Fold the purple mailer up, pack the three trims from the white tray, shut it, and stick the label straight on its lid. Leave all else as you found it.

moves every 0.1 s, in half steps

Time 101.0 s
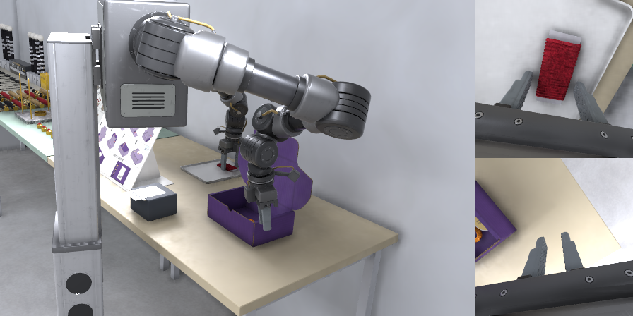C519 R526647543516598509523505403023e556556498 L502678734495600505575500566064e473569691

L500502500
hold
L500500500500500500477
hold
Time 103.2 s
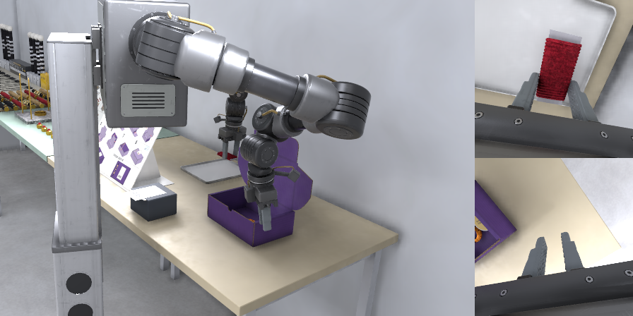C519 R526647543515598509523505403023e556556498 L501664728496600505580500560045e463553703

L479480368500554500500
L477480359500556500500
L476482355500556500500
L476482357498556500500
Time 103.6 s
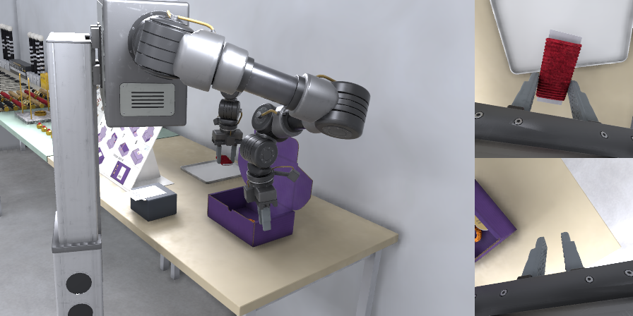C519 R526647543516598509523505403023e556556498 L497660701498600508596500526045e455548707

L477482357498556501500e517496496
L476484357498558501500e536502488
L476482357500558500500e552508479
L477482357500556500500
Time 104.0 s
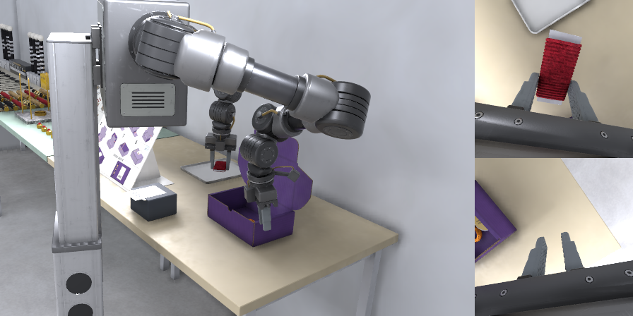C519 R526647543516598509523505403023e556556498 L492657673501600507599500487045e460548705

L482482356500556502500
L494484357498556501500
L519484363500554502500
L545484367500556500500e632514401
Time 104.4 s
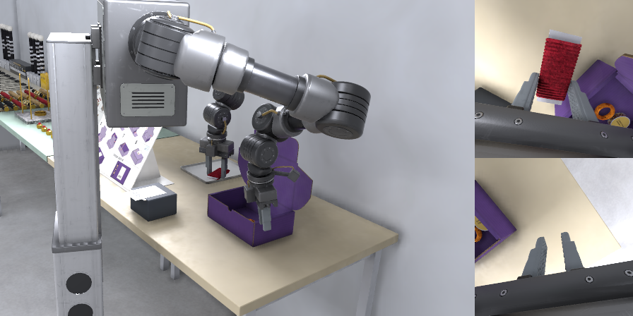C519 R526647543516598509523505403023e556556498 L491653645503600506587500451045e479554694

L567484372500556500500e628504390
L570486385500552500500e606496397
L560486409500542500500
L539490439500528500500
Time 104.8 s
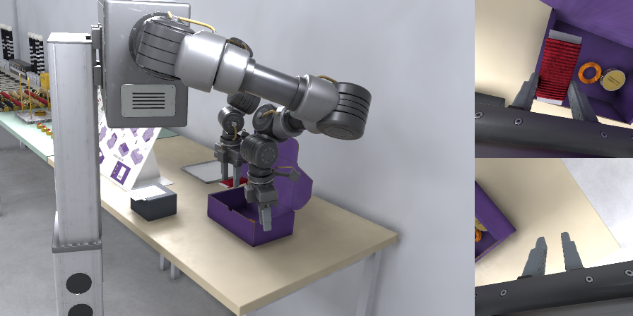C519 R526648543515598509523505403023e556556498 L504651622505600505565500424045e501554674

L519496472498514500500
hold
hold
hold
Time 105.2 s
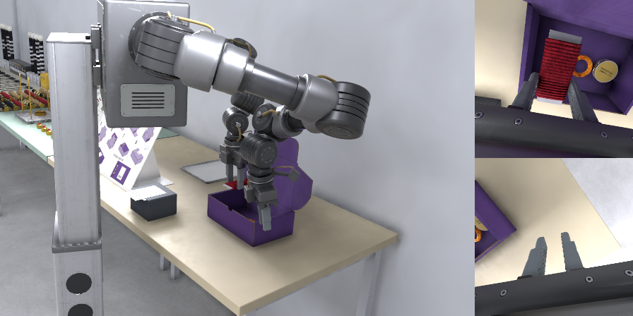C519 R526647543516598509523505403023e556556498 L506650619506600504560499420045e503553671

L500514500
L500532500
L500554502
L500568502
